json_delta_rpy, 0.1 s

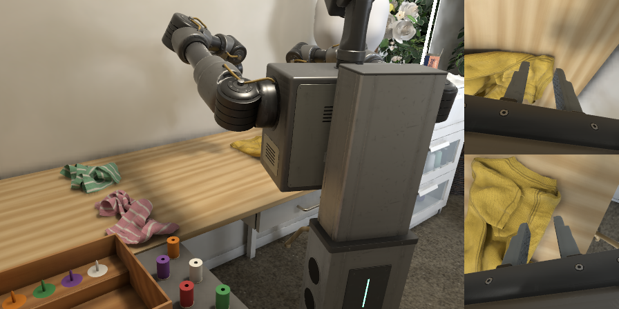R 727 -66 911, 20 25 -95, 83 -56 2, 34. L 630 152 933, 22 -8 -97, 88 45 16, 34. Base. Camera -788 471 1392, 90 -21 -39, -21 -98 4

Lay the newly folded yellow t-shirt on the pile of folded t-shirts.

{"right": {"position": {"x": -1.6, "y": 9.5, "z": -6.4}, "rotation": {"roll": -0.4, "pitch": 0.1, "yaw": -4.0}}}
